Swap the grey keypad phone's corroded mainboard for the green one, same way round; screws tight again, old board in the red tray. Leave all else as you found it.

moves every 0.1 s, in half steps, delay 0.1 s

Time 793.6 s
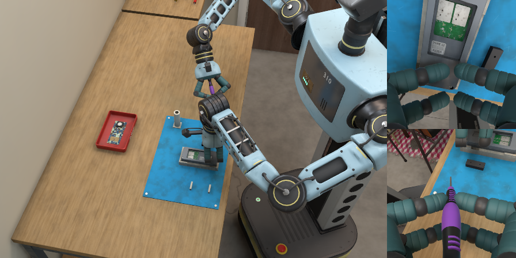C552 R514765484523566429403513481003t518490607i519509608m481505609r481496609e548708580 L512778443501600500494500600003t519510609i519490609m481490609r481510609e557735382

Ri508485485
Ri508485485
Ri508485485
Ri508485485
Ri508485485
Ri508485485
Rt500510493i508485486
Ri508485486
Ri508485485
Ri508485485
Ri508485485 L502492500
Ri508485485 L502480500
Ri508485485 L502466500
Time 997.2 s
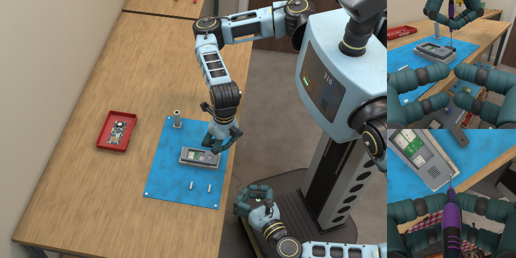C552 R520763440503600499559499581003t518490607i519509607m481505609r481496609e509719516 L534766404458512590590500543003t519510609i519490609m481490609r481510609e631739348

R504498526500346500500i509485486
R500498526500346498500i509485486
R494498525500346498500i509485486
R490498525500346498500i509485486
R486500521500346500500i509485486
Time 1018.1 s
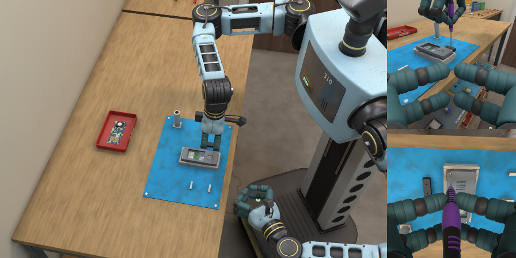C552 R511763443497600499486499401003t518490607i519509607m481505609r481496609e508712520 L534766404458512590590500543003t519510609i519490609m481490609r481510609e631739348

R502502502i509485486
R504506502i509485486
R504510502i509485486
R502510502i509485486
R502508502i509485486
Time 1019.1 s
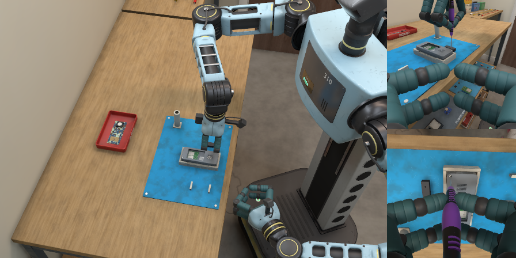C552 R511766443497600499486499401003t518490607i519509607m481505609r481496609e508713520 L534766404458512590590500543003t519510609i519490609m481490609r481510609e631739348

Ri509485486
R500502504i509485486
Ri509485486
Ri509485486
Ri509485486
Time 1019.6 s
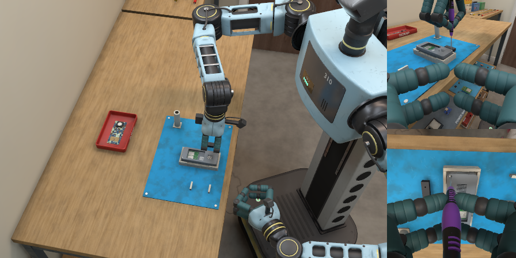C552 R511766443497600499486498401003t518490607i519509607m481505609r481496609e508713520 L535766404458512590590500543003t519510609i519490609m481490609r481510609e631739348

R502498502i509485486
R502496504i509485486
Ri509485486
Ri509485486
R500500502i509485486
R500504502i509485486
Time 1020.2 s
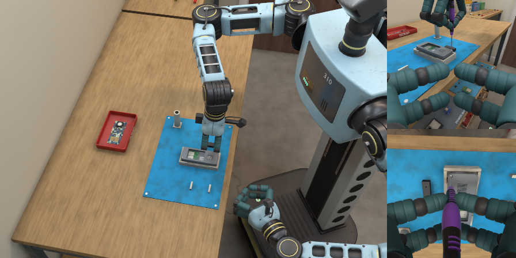C552 R511765443497600499486499401003t518490607i519509607m481505609r481496609e508713520 L534766404458512590590500543003t519510609i519490609m481490609r481510609e631739348

Ri509485486
Ri509485486
Ri509485486
Ri509485486
Ri509485486
Ri509485486
Ri509485486
Ri509485486
Ri509485486
Ri509485486
R502502504500504500500i509485486
R503502506500518500500i509485486
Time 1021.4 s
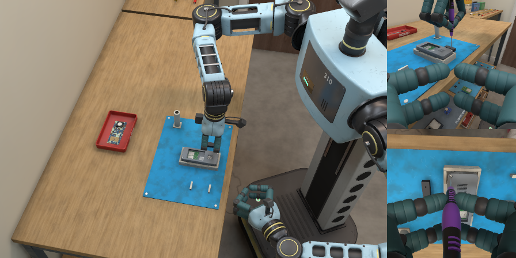C552 R511766443497600499486498401003t518490607i519509607m481505609r481496609e508713520 L535766404458512590590500543003t519510609i519490609m481490609r481510609e631739348

R503502508500532500500i509485486
R503502508500542502500i509485486
R503502510500546502500i509485486
R505502510500548500500i509485486
R505502510500548500500i509485486
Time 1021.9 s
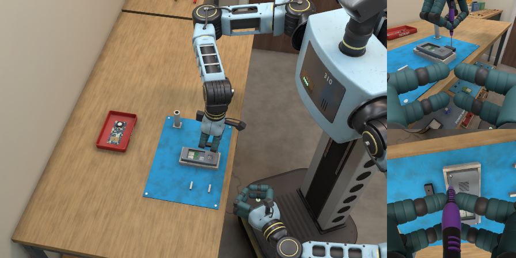C552 R512766444497600500464498407003t518490607i519509607m481505609r481496609e508713521 L535766404458512590590500543003t519510609i519490609m481490609r481510609e631739348

R505502510500548500500i509485486
R505502510502548500500i509485486
R505502510502548500500i509485486
R505502508500548500500i509485486
R507502507500548502500i509485486
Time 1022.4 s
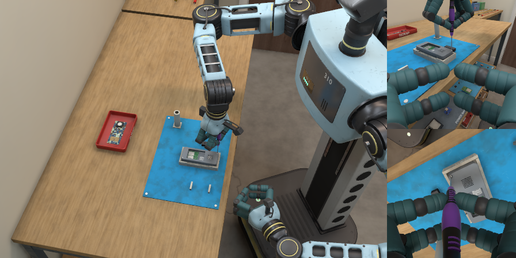C552 R512766446498600501435499424003t518490607i519509607m481505609r481496609e508714522 L535766404458512590590500543003t519510609i519490609m481490609r481510609e631739348

R507502507500550502500i509485486
R507502507500550500500i509485486
R507502507500544500500i509485486
R505502506i509485486
Ri509485486
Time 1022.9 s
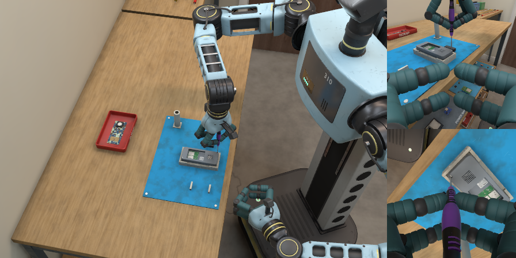C552 R514766447498600501414499448003t518490607i519509607m481505609r481496609e509715522 L535766404458512590590500543003t519510609i519490609m481490609r481510609e631739348

Ri509485486
Ri509485486
Ri509485486
Ri509485486
Ri509485486
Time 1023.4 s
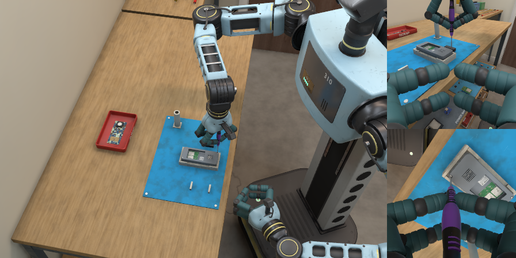C552 R514766447498600501413499451003t518490607i519509607m481505609r481496609e509715522 L535766404458512590590500543003t519510609i519490609m481490609r481510609e631739348

Ri509485486
Ri509485486
Ri509485486
Ri509485486
R502502504500510500500i509485486
R504502504500524500500i509485486
R507502505500538500500i509485486
R507502505502546500500i509485486
R507502505502548500500i509485486
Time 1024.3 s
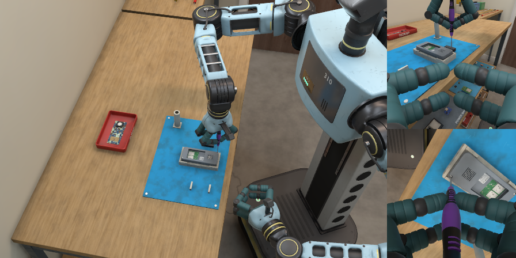C552 R514766447498600502407499463003t518490607i519509607m481505609r481496609e509715522 L535766404458512590590500543003t519510609i519490609m481490609r481510609e631739348

R509502505502548500500i509485486
R508502503500548500500i509485486
R508502503500548502500i509485486
R508502503500548502500i509485486
R508502503500548500500i509485486
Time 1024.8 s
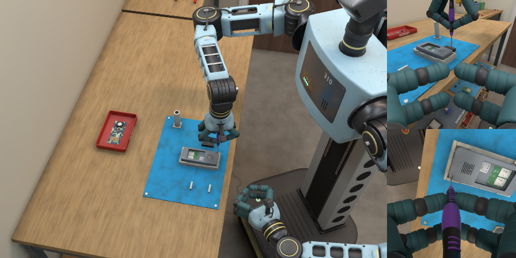C552 R516766447499600503400499495003t518490607i519509607m481505609r481496609e509716522 L535766404458512590590500543003t519510609i519490609m481490609r481510609e631739348

R508502501500548500500i509485486
R508502501500548500500i509485486
R508502501500548500500i509485486
R508502501500548500500i509485486
R508502501500540500500i509485486
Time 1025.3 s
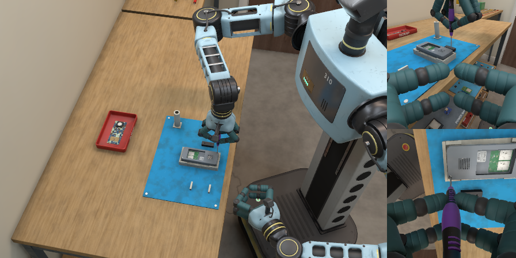C552 R517766447500600502404499528003t518490607i519509607m481505609r481496609e509717522 L534766404458512590590500543003t519510609i519490609m481490609r481510609e631739348

Ri509485486
Ri509485486
Ri509485486
Ri509485486
Ri509485486
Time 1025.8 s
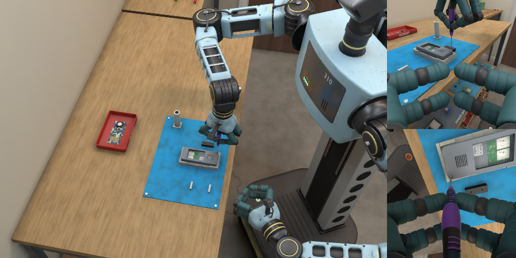C552 R518766447500600502409499541003t518490607i519509607m481505609r481496609e509717521 L535766404458512590590500543003t519510609i519490609m481490609r481510609e631739348

Ri509485486
Ri509485486
Ri509485486
Ri509485486
Ri509485486
Ri509485486
Ri509485486
Ri509485486
Ri509485486
R502502502502510500500i509485486
R504502502502526500500i509485486
R506502499502538500500i509485486
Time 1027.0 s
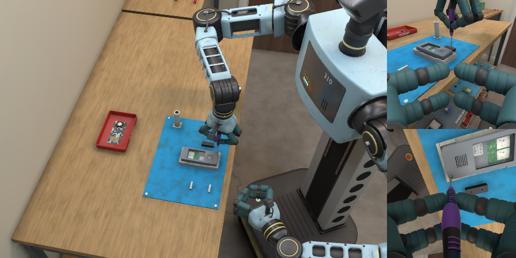C552 R518766447500600503410499543003t518490607i519509607m481505609r481496609e509717521 L535766404458512590590500543003t519510609i519490609m481490609r481510609e631739348

R506502499500546500500i509485486
R506502497500548500500i509485486
R506502497500548500500i509485486
R506502497500548500500i509485486
R506502497500548500500i509485486
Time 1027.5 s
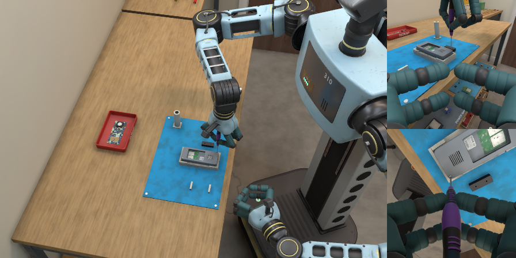C552 R519766446501600503427499569003t518490607i519509607m481505609r481496609e509718520 L535766404458512590590500543003t519510609i519490609m481490609r481510609e631739348

R506502495500548500500i509485486
R506502495500548500500i509485486
R506502495500548500500i509485486
R506502495500548500500i509485486
R504502496500548500500i509485486
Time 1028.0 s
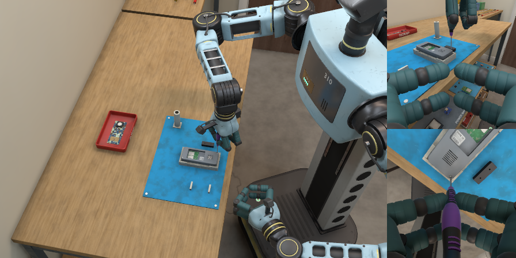C552 R520766445502600502454499589003t518490607i519509607m481505609r481496609e509719519 L535766404458512590590500543003t519510609i519490609m481490609r481510609e631739348

R504502496500548500500i509485486
R504502496500538500500i509485486
Ri509485486
Ri509485486
R500502502i509485486
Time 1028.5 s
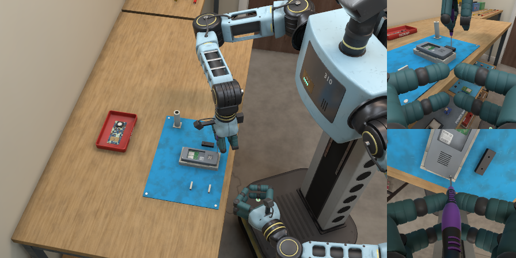C552 R521766444502600502478499598003t518490607i519509607m481505609r481496609e509720518 L535766404458512590590500543003t519510609i519490609m481490609r481510609e631739348

Ri509485486
Ri509485486
Ri509485486
Ri509485486
R500502502500504500500i509485486
R502502500500518500500i509485486
R502502498500532500500i509485486
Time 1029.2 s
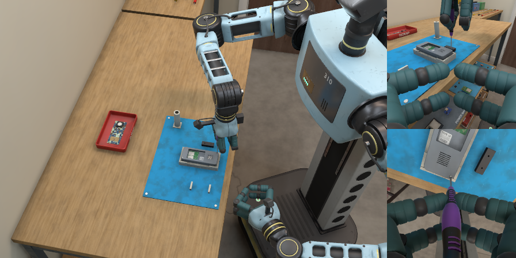C552 R521766444502600501481499598003t518490607i519509607m481505609r481496609e509720518 L535766404458512590590500543003t519510609i519490609m481490609r481510609e631739348

R502502496500542500500i509485486
R502502496500546500500i509485486
R500502496500548500500i509485486
R499502494500548500500i509485486
R499502494500548498500i509485486
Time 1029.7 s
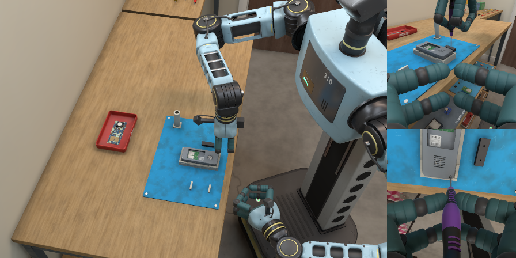C552 R521766442502600501511499599003t518490607i519509607m481505609r481496609e509721517 L535766404458512590590500543003t519510609i519490609m481490609r481510609e631739348

R499502494500548500500i509485486
R500502496500548500500i509485486
R498502496500548500500i509485486
R498502496500548500500i509485486
R496502496500548500500i509485486
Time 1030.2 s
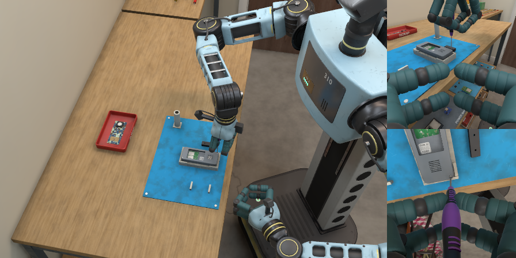C552 R520766441503600500543499590003t518490607i519509607m481505609r481496609e510721516 L535766404458512590590500543003t519510609i519490609m481490609r481510609e631739348

R496502496500548500500i509485486
R498502496498544500500i509485486
R498502498498532500500i509485486
Ri509485486
Ri509485486
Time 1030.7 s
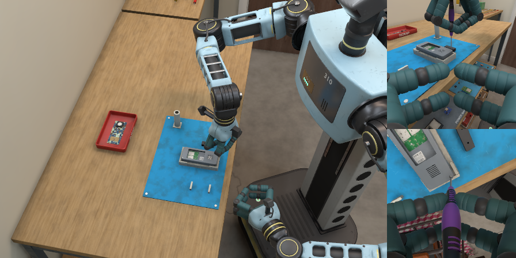C552 R520766440503600499565499576003t518490607i519509607m481505609r481496609e510722516 L535766404458512590590500543003t519510609i519490609m481490609r481510609e631739348

Ri509485486
Ri509485486
Ri509485486
R500502502500510500500i509485486
R498502500500524500500i509485486
R496502498500538500500i509485486
